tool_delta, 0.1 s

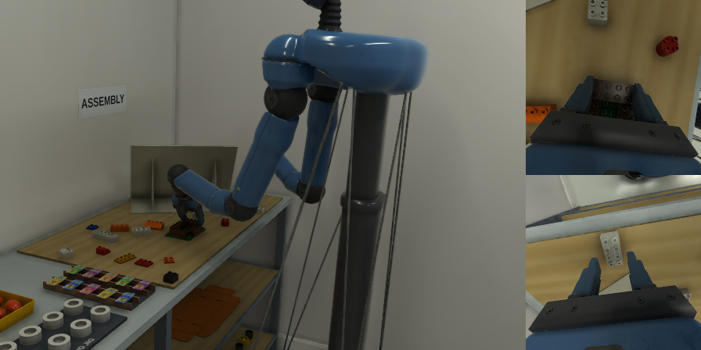R 9 622 2051, -9 100 3, -32 0 -95, 45. L -220 646 1814, 17 87 47, 93 0 -36, 62. Base. Camera 690, 1 25 97, 100 -6 0

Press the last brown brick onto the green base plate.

L498501503500500500490 B500500500
